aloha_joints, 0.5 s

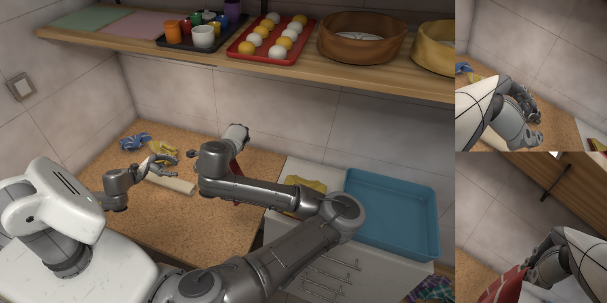R joints 68 49 -59 141 21 -106 87, 588 -101 1182, 48 0 -88, 88 0 48, 0, tips 17 40 135, 26 50 134, 4 48 134, -11 47 60. L joints 18 59 -50 138 -11 -58 142, 550 160 1011, 47 -74 -48, -84 -54 0, 45, tips 14 -20 134, 26 -81 135, 7 -81 135, -11 -43 71. Torso joints 749. Base. Camera -28 -374 1806, 64 33 -69, 41 -91 -5
[0.317, 1.025, -0.875, 2.408, -0.200, -1.013, 2.479, 0.43, 0.014, -0.020, 0.134, 0.026, -0.081, 0.135, 0.007, -0.081, 0.135, -0.011, -0.043, 0.071, 1.195, 0.858, -1.031, 2.469, 0.373, -1.852, 1.521, 0.00, 0.017, 0.040, 0.135, 0.026, 0.050, 0.134, 0.004, 0.048, 0.134, -0.011, 0.047, 0.060, 0.749, 0.000, 0.000, 0.000]

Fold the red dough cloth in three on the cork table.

[0.264, 0.997, -0.850, 2.350, -0.262, -0.884, 2.500, 0.38, 0.014, -0.023, 0.134, 0.025, -0.079, 0.135, 0.007, -0.079, 0.135, -0.011, -0.043, 0.071, 1.124, 0.980, -0.969, 2.489, 0.421, -1.551, 1.387, 0.00, 0.019, 0.060, 0.127, 0.023, 0.043, 0.131, 0.005, 0.042, 0.131, -0.011, 0.046, 0.060, 0.751, 0.000, 0.000, 0.000]
